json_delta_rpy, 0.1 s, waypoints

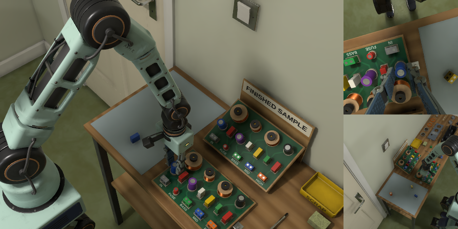R 403 -103 56, 0 0 -100, 1 100 0, 30. Base. Camera -57 -614 1131, 42 48 -77, 74 -67 -1

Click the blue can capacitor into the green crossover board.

{"arm": {"position": {"x": 0.0, "y": 0.0, "z": 7.5}, "rotation": {"roll": 0.2, "pitch": 0.0, "yaw": -0.4}}, "base": {"forward": 0.3, "left": 0.0, "turn_left": 0.0}}
